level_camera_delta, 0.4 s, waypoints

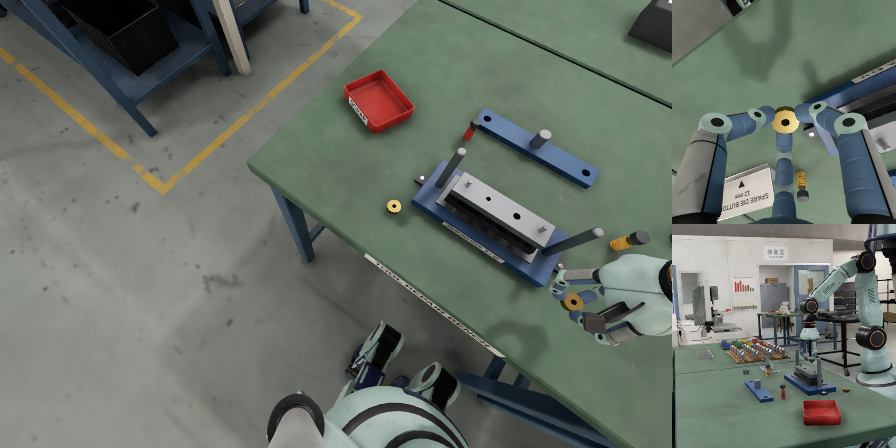R 372 455 47, 0 100 0, 12 0 99, 20, tips 0 -18 145, 18 10 146, -13 8 145. Base. Camera 534, 0 93 36, 100 0 0

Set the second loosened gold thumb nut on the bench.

R501556496500503499485t500515493i477484484m519493490 B500500500
